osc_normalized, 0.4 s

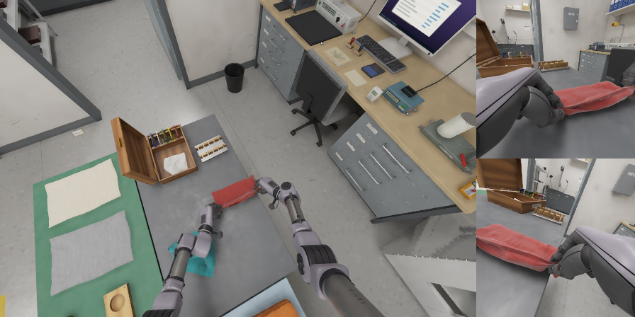R 475 -109 828, 4 42 -91, 88 41 22, 0, tips 14 38 125, 21 50 125, 5 49 125, -12 43 56, -28 40 51. L 386 87 828, 44 -49 -75, -88 -38 -27, 0, tips 16 -32 124, 20 -46 124, 5 -43 124, -12 -43 56, -28 -40 51. Base. Camera 220 -2 1798, 41 -1 -91, -3 -100 0

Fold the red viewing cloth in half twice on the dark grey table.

[-0.026, -0.010, -0.021, -0.001, -0.001, -0.015, 1.00, 0.000, 0.000, 0.000, 0.000, 0.006, 0.002, 0.000, 0.000, 0.000, 0.000, 0.000, 0.000, 0.000, 0.000, 0.000, -0.025, -0.010, -0.017, 0.007, -0.006, 0.014, 1.00, -0.003, 0.018, 0.009, 0.003, -0.013, 0.006, 0.000, -0.009, 0.007, 0.000, 0.000, 0.000, 0.000, 0.000, 0.000, 0.000, 0.000, 0.000]
